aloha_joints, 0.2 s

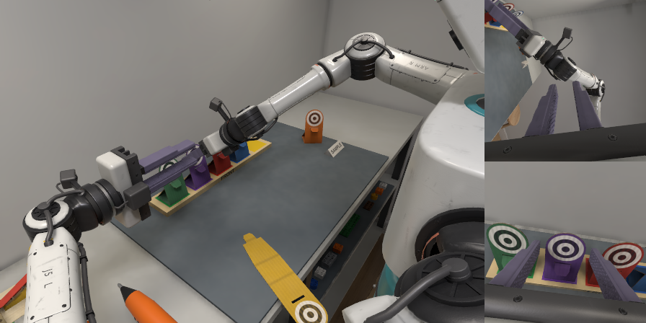R joints 101 14 -124 79 -133 47 93, 715 -85 936, 77 1 -63, 1 -100 0, 84. L joints 59 50 -58 80 -21 67 3, 520 109 1100, 0 -100 1, 0 1 100, 26. Torso joints 363. Base. Camera 102 443 1412, 54 -65 -53, -77 -64 -1
[1.028, 0.876, -1.011, 1.391, -0.368, 1.162, 0.060, 0.21, 1.756, 0.249, -2.160, 1.371, -2.314, 0.828, 1.630, 0.65, 0.363, 0.000, 0.000, 0.000]

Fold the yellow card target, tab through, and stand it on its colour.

[1.029, 0.877, -1.011, 1.392, -0.368, 1.161, 0.063, 0.21, 1.848, 0.278, -2.162, 1.500, -2.254, 0.888, 1.652, 0.65, 0.362, 0.000, 0.000, 0.000]
